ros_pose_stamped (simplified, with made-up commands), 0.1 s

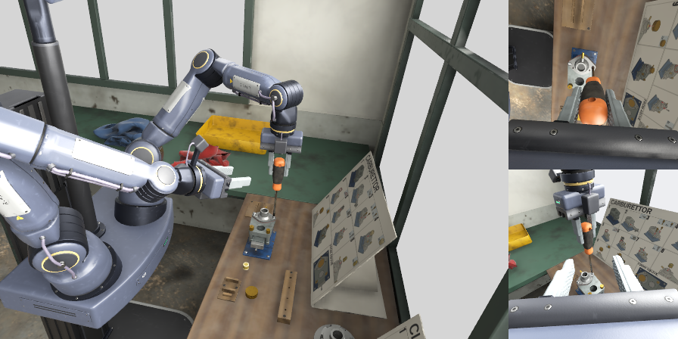R 400 22 313, 55 78 -30, 82 -57 0, 54. L 486 180 254, 0 1 -100, 100 7 0, 33. Base. Camera 564 -691 757, -14 85 -50, 98 20 5
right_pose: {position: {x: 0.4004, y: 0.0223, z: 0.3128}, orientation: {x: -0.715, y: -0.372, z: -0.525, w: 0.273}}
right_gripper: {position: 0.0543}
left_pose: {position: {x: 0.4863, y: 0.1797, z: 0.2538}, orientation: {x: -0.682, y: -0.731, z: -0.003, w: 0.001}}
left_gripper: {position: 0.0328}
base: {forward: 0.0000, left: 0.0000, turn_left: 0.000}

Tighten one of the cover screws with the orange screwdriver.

right_pose: {position: {x: 0.4004, y: 0.0224, z: 0.3129}, orientation: {x: -0.715, y: -0.373, z: -0.525, w: 0.273}}
left_pose: {position: {x: 0.4874, y: 0.1799, z: 0.2521}, orientation: {x: -0.848, y: -0.529, z: 0.001, w: -0.001}}
left_gripper: {position: 0.0000}
